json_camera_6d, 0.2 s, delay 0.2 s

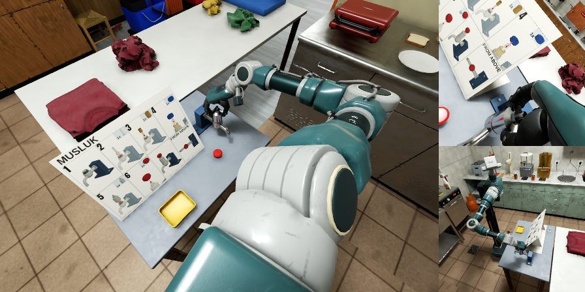R -9 -129 772, 1 53 85, -98 -16 12, 34, tips 12 22 124, 24 71 125, 6 71 125, -10 42 56, -22 42 51. Base. Head -57 57. Camera 727, 0 -54 -84
{"arm": {"position": [-0.009, -0.129, 0.772], "rotation": [-0.197, 0.834, -0.515, -0.980, -0.160, 0.116], "gripper": 0.034, "thumb": [0.012, 0.022, 0.124], "index": [0.024, 0.071, 0.125], "middle": [0.006, 0.071, 0.125], "ring": [-0.010, 0.042, 0.056], "little": [-0.022, 0.042, 0.051]}, "base": [0.000, 0.000, 0.000], "head": [-0.999, 0.998]}

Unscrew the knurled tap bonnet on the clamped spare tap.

{"arm": {"position": [-0.009, -0.127, 0.772], "rotation": [0.465, 0.744, -0.480, -0.885, 0.399, -0.238], "gripper": 0.019, "thumb": [0.017, 0.037, 0.121], "index": [0.023, 0.063, 0.123], "middle": [0.006, 0.064, 0.123], "ring": [-0.010, 0.043, 0.056], "little": [-0.021, 0.041, 0.052]}, "base": [0.000, 0.000, 0.000], "head": [-0.999, 0.997]}
